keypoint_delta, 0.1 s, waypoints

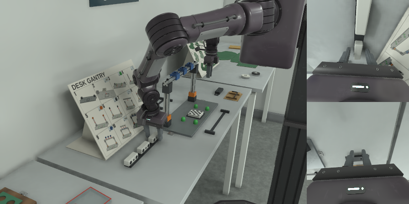R 337 527 1681, 0 100 0, 46 0 89, 24. L 14 594 1060, 12 96 24, -89 -1 46, 46. Base. Camera 1399, 1 39 92, 100 -2 0

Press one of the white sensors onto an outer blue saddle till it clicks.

R500499500500501500500501500 L499500501537501480465501516 B500500500
